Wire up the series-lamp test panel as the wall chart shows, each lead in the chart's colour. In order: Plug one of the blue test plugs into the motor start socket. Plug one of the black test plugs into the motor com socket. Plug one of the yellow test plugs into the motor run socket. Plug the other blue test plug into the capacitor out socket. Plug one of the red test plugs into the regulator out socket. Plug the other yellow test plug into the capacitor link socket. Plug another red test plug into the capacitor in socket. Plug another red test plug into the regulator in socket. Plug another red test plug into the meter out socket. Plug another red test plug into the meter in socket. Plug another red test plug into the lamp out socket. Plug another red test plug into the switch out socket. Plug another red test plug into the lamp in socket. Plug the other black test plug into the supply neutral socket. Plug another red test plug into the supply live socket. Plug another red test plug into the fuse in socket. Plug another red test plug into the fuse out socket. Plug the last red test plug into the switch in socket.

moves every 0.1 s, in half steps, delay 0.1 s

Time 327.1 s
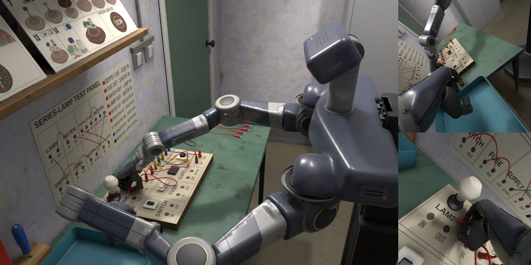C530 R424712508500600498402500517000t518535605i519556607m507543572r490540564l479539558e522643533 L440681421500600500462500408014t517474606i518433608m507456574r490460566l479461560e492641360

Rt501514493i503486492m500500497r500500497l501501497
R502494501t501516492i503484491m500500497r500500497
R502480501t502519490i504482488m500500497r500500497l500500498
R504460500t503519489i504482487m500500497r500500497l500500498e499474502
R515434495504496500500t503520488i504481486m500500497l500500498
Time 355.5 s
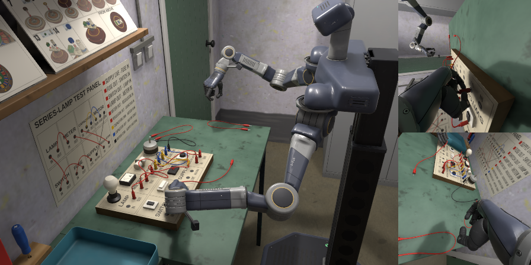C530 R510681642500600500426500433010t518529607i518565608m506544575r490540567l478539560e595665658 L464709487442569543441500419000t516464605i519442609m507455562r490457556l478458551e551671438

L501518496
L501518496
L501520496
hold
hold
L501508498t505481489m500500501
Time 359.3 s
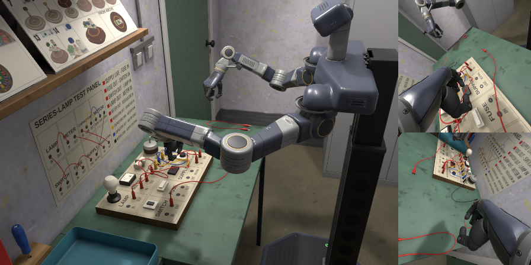C530 R510681642500600500426501433010t518529607i518565608m506544575r490540567l478539560e595666658 L470682518500600500462500408010t518470606i518435608m506456575r490460566l479461559e522639456

B507509515
B514518530
L495504491 B520526545
B525533557
B529539564
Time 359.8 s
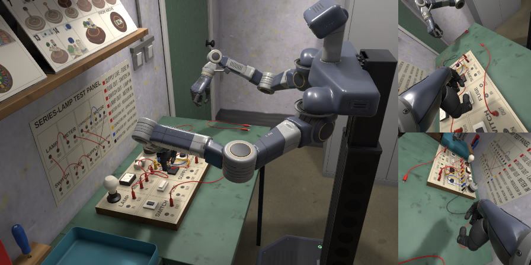C530 R486682619500600500435500424010t518529607i518565608m506544575r490540567l478539560e568666645 L463682491500600500474500403010t518470606i518435608m506456575r490460566l479461559e522639436

B531542568
B530541569
B528538565
B524533556
B520526545
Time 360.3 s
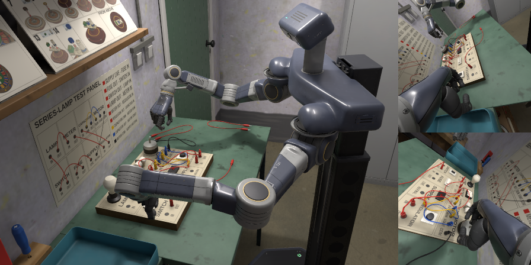C530 R450681565500600501455501410010t518529607i518565608m506544575r490540567l478539560e523666613 L459682436500600501498501400010t518470606i518435608m506456575r490460566l479461559e530639398

B514518531
B507509516
hold
hold
hold
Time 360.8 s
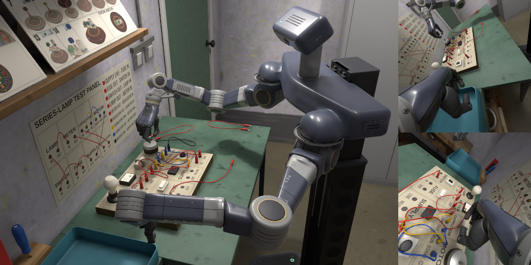C530 R444681553500600501461501408010t518529607i518565608m506544575r490540567l478539560e514666603 L461681424500600500504500400010t518470606i518435608m506456575r490460566l479461559e533639389

hold
hold
hold
hold
hold
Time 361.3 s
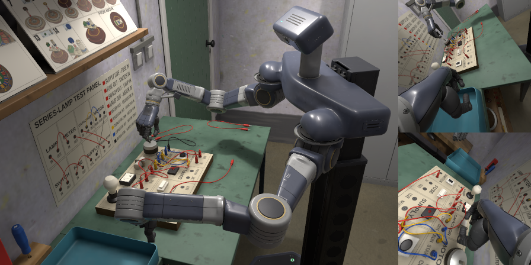C530 R444681552500600501461501408010t518529607i518565608m506544575r490540567l478539560e514666603 L460682423500600500504500400010t518470606i518435608m506456575r490460566l479461559e533639389

hold
R515498500500494500500
R529500498500484500500
R542502502500472500500
R554506504500462500500
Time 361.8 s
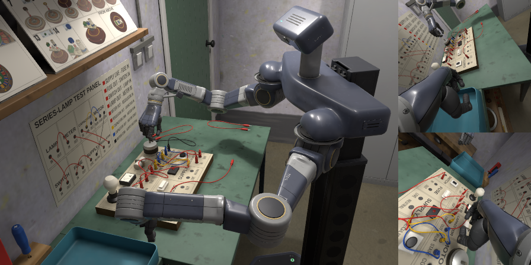C530 R449682552500600501472501404010t518529607i518565608m506544575r490540567l478539560e515667604 L460682424500600500504500400010t518470606i518435608m506456575r490460566l479461559e533639389

R561508504500456500500
R564510506498452499500e512504509
R569512505498450499500e516492519
R572512507501450498500e521482528
R577514506501450498500e524476533
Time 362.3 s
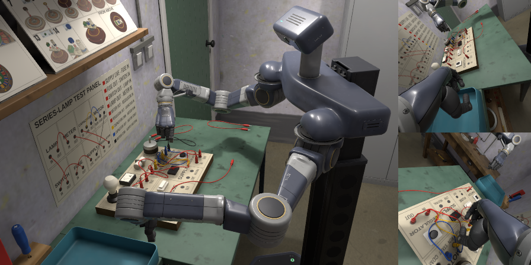C530 R467685554500600500516500401010t518529607i518565608m506544575r490540567l478539560e520667608 L460682424500600500504500400010t518470606i518435608m506456575r490460566l479461559e533639389

R579516507500450500500e526476534
R581518506500452500500e526474532
R581520506501452498500e527470530
R581522508501452498500e525464529
R581524508499452497500e524464527
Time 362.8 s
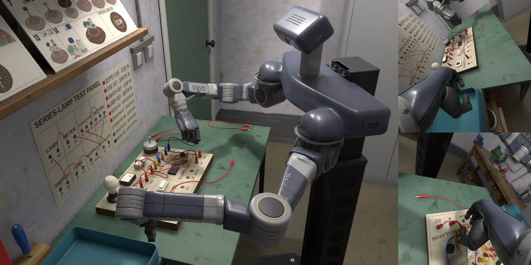C530 R488690555499600501559501419010t518529607i518565608m506544575r490540567l478539560e529659617 L460681424500600500504500400010t518470606i518435608m506456575r490460566l479461559e533639389

R581528506499452497500e521464523
R579528507501452498500e514462518
R575530506501452498500e509456516
R572536507500454500500e505458510
R575544506500456500500e505466509
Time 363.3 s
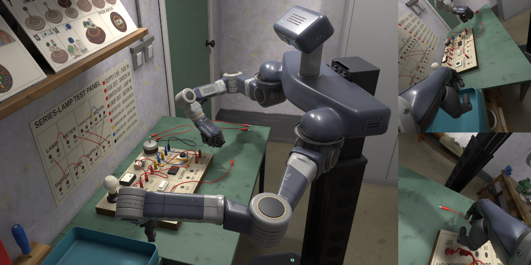C530 R509699557500600500589501454010t518529607i518565608m506544575r490540567l478539560e533649622 L460682424500600500504500400010t518470606i518435608m506456575r490460566l479461559e533639389

R574552508501460498500e504478506
R560556506501472498500e507500505
R542556503498486499500e509520499
R525546503498494499500
R512530503500498500500
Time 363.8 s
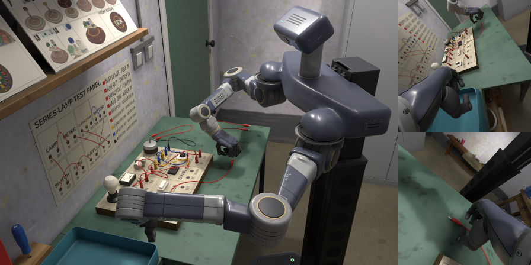C530 R523713558500600500597500475010t518529607i518565608m506544575r490540567l478539560e536649624 L460682424500600500504500400010t518470606i518435608m506456575r490460566l479461559e533639389

R504514501
hold
hold
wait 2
R508514497500504500500
R512528492500506500500
